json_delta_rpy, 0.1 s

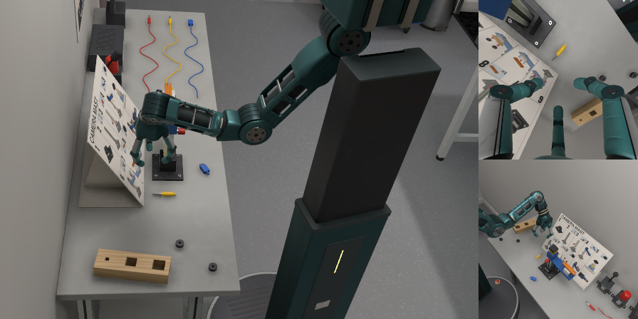R 244 418 193, -1 -3 -100, -100 7 1, 59, tips 0 -38 152, 33 19 152, -32 19 153. Base. Camera -960 754 1360, 66 -33 -68, -35 -93 12

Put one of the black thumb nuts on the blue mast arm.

{"arm": {"position": {"x": -21.6, "y": -3.1, "z": -12.5}, "rotation": {"roll": 0.3, "pitch": -0.2, "yaw": -0.5}, "grip": 0.39}}
